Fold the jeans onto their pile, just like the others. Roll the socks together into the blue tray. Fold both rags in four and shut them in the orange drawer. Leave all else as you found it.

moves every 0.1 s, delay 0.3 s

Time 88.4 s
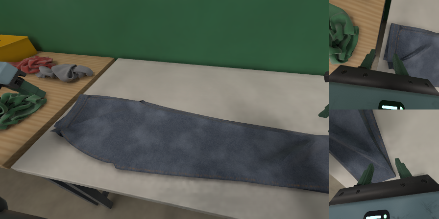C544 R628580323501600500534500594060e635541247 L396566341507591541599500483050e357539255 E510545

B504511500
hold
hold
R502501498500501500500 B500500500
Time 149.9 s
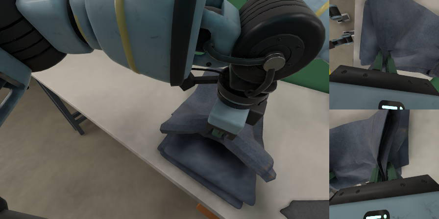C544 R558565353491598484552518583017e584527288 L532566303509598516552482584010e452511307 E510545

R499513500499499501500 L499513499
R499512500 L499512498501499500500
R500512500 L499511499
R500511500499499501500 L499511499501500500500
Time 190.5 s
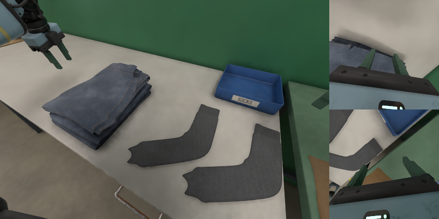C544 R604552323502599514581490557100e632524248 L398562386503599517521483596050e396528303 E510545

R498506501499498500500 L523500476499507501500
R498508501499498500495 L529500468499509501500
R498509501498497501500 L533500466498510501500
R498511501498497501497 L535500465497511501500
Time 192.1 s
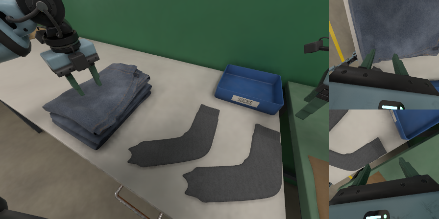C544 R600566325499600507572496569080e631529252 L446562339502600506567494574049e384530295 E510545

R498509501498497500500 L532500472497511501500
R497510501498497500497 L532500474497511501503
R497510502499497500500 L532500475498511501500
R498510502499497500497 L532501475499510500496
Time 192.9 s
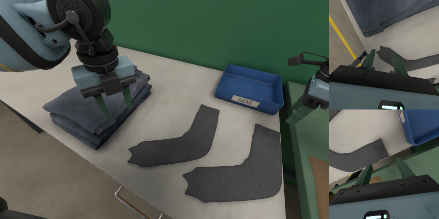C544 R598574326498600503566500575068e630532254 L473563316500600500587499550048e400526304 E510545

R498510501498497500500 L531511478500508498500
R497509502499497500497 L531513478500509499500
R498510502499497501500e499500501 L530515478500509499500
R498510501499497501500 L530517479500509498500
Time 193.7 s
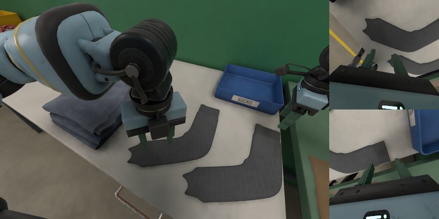C544 R596583327497600498559503581059e629535257 L500573297504600500597496526048e424529313 E510545

R498509501499497500500 L529522481500509499500
R498510501498497501497 L529522482500508498500
R498510501498497501500 L529523483500508498500
R498507501499497500500 L523518487500507499500
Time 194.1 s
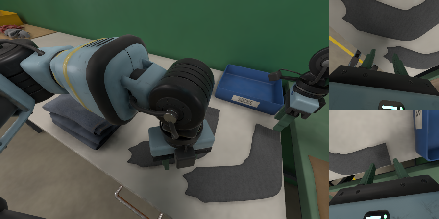C544 R595587327497600496556505583051e628536259 L512582289505600501599495513048e438533314 E510545

L511509493
R500501500500500500500
hold
hold
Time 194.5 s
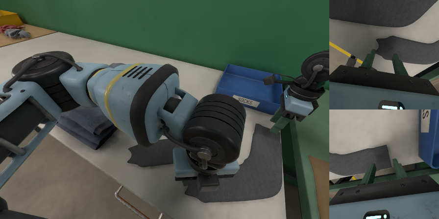C544 R594590328496600494553507585048e627538260 L521590283506600500600494504048e447538314 E510545

R500504500 L499504500e499499500
R500508500500500500505 L498508500500500500505e499502500
R500510500 L498510500e499503500
R500510500 L498511500
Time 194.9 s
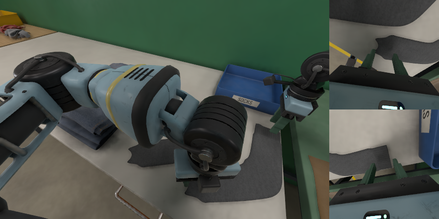C544 R594590328496600494553507585048e627538260 L521590283507600500600493504048e447537314 E510545

R500510500 L498511500
R500510500 L498511499
R500510500 L498510500
R500509500500500500503 L498509500500500500503
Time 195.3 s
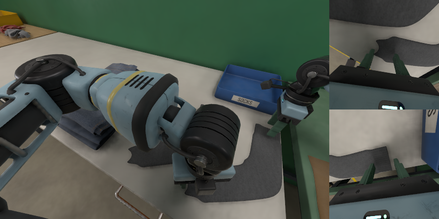C544 R594595328496600494553507585053e627540260 L520595284507600500600493504053e447540314 E510545

R500505500 L499506500
L500503500500500500497
R501505501500500500496 L500501501
hold
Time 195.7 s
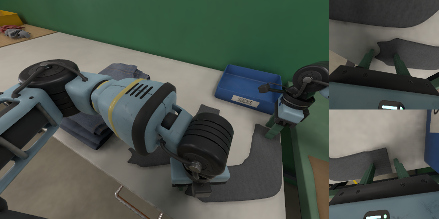C544 R594597328496600494553507585056e627541260 L520599284507600500600493504056e446542314 E510545

hold
hold
hold
R499504498499500501497 L502501501500500499497
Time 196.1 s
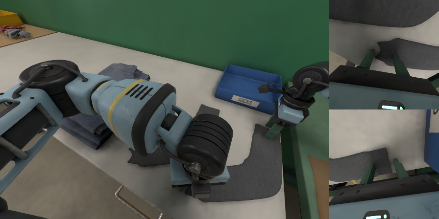C544 R594598328497600495553506585052e627541260 L520599283507600500600494504053e446542314 E510545

R498504497 L503501501
R497504496498500501497 L505501501501500500497
R497504495 L505501501501500500497
R497504494498500501497 L505501500
R496504494 L505501500500500499497
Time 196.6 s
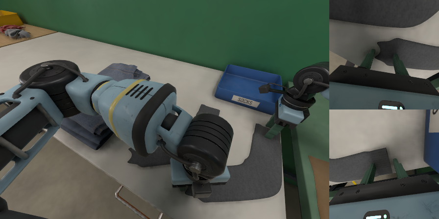C544 R594598328497600496553505584047e628541259 L520599284506600500600494505050e447542314 E510545

R496504494498500501497 L505501500
R496504494 L505501500500500499497
R496504494498499501497 L504501500
R496504494 L505501500500500499497
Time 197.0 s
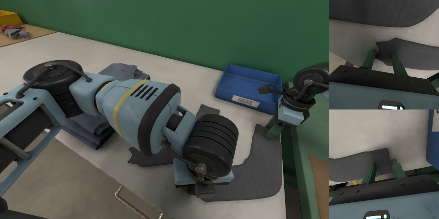C544 R593598327497600496553505584043e628541259 L522599284506600500600494505045e448542314 E510545

R497504494498500501497 L505501500
R497504494 L505501500500500499497
R497504494498500501497 L504501500
R497504494 L504501500500500499497
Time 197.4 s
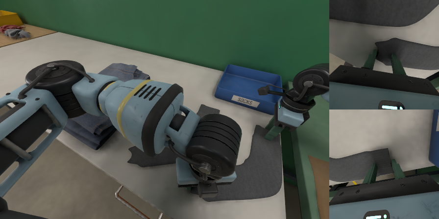C544 R593598326497600496553505585038e628541258 L523599284506600500600493505040e450542314 E510545

R497504494498500501497 L504501500
R497504494 L505501500500500500497
R497504496498499501497
L502501500500500500497
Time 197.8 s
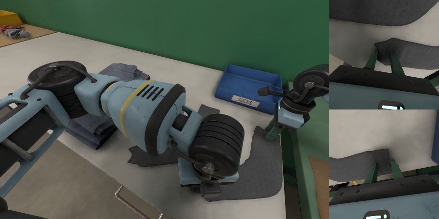C544 R592598324497600496553505584034e629541257 L525599284507600500600493505035e451542313 E510545

R498504497498500501497
L500501500500500500497
R499504498499500501497
L499500500500500500497
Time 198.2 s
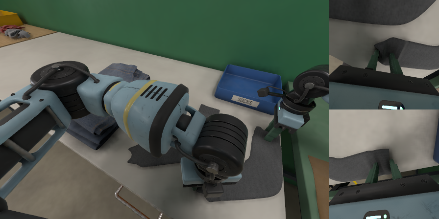C544 R591598324497600495553506584029e629541257 L526599284507600500600493505030e452542313 E510545

R499503498499499500497
L500501500500500500497
R499503498499500501497
L500501500500500500497
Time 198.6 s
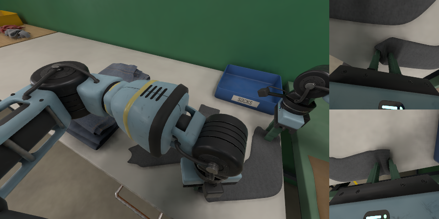C544 R591598324497600495553506585024e629541257 L525599284507600500600493505024e451542313 E510545

R500503499499500500497
L500501500500500500497
R500503499499500500497
L500501500500500500497
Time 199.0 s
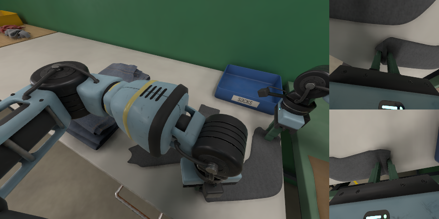C544 R591598323496600495553506585018e629541257 L526599284507600500600493505018e451542313 E510545

R500503500500500500497
L499501501500500500497
R500503500500500500497
L500501500500500501497
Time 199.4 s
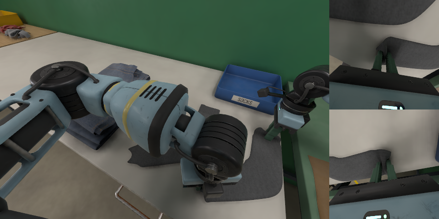C544 R591598323496600494553507584013e629541257 L526599284507600501600493505012e451542313 E510545

R500504500500500500497
hold
R500504500500500500497
L500501501499500500497
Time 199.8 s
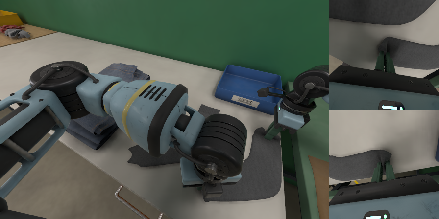C544 R591598323496600494553507584006e629541257 L526599284507600501600493505004e451542313 E510545

hold
L500501500500500500500
L500501500500500500506
R501504500499500500506
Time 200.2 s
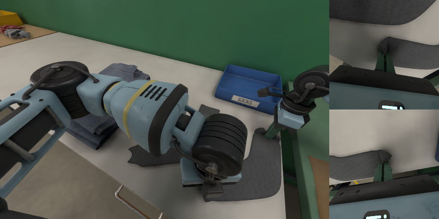C544 R591598323496600495553507584003e629541257 L525599284507600500600493505003e451542313 E510545

L501501501500500500500
hold
L500501500
hold
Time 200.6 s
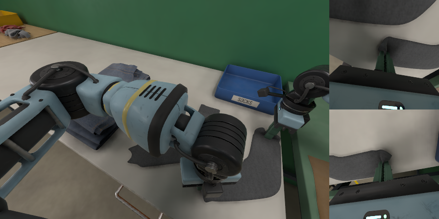C544 R591598323496600494553507584004e629541258 L526599284507600500600493505003e451542313 E510545

hold
hold
R498495500 L499493502
R496487501 L498484503
R495480502 L498479503
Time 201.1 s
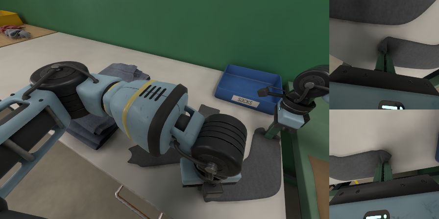C544 R591598323496600494553507584004e629542258 L526599284507600500600493505004e451542313 E510545

R495479502 L498479502
R495479501 L498480503
R495480502 L498480503
R495480502e497489503 L497480503
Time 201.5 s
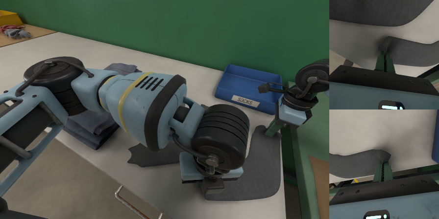C544 R590592324496600494553507584003e628539258 L525592285507600500600493504004e450538313 E510545

R495481501e497489503 L497481503
R497488501 L499488502
R499496501 L500496501
hold
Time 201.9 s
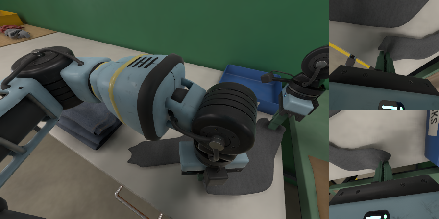C544 R587583324496600494553507584003e627535260 L523583286507600500600493504004e448533313 E510545

hold
hold
R482487497500498500500 L483487491500498500500
R465474495500496500500 L467474482500497500500
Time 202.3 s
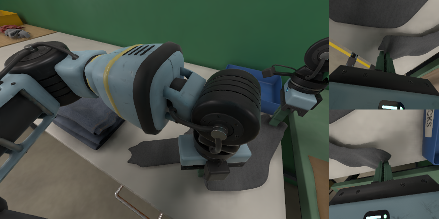C544 R587581324496600494553507584003e626534260 L523581286507600500600493504004e448533313 E510545

R458470496501496499500 L462470481500496500500
R462475498500496500500 L465476486500496501500e474481498
R468483502500496501500 L471483494500496501500
R473489507500496501500 L475489500499496500500
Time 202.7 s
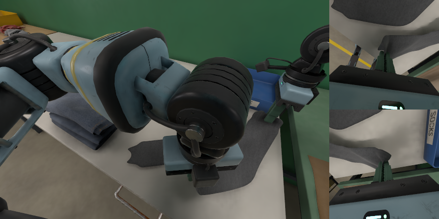C544 R575573323497600494550506587003e623531264 L513573280508600501599492508004e441528313 E510545

R478496511 L479495506
R482500514 L482499512
R486503517 L486502517500500501500
R488505519 L488504519
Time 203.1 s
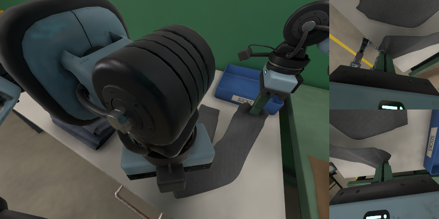C544 R563567325497600494545507589003e615528271 L501568280508600501599492513004e429525313 E510545

R490506519e483497512 L489505519
R491506517e484497511 L490506518
R491507515e487502509 L491509515
R491511513 L491511513
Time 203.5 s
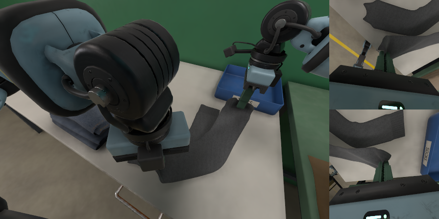C544 R557569332497600493545508589003e608527277 L496569287507600501599493513004e421527312 E510545

R492515512 L491515512
R492519511 L491518511
R492520511 L492519511
R493521510 L493521510
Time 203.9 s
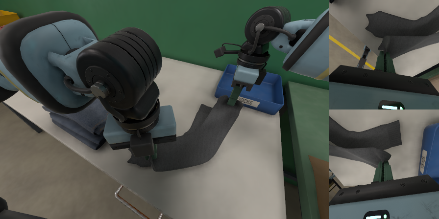C544 R554573338496600493545507589003e602529281 L492574293507600501599493513004e415532311 E510545

R494519509 L494520509
R494518508 L494518508
R494516508 L494515509
R494515508 L494514509
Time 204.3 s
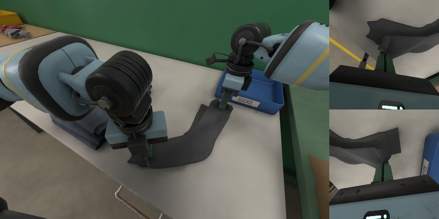C544 R551582343496600493545508589003e598533283 L489582297507600501599493513004e410538310 E510545

R494513508 L494513508
R494512508 L494513507
R495512507 L494512507
R495512506 L495512507
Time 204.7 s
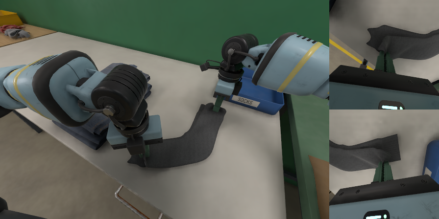C544 R548588346496600493545508589003e594537286 L486589301507600501599493513004e407542309 E510545

R496511506501500499500 L496511506
R496510506 L496509505
R498506504 L497506503
hold
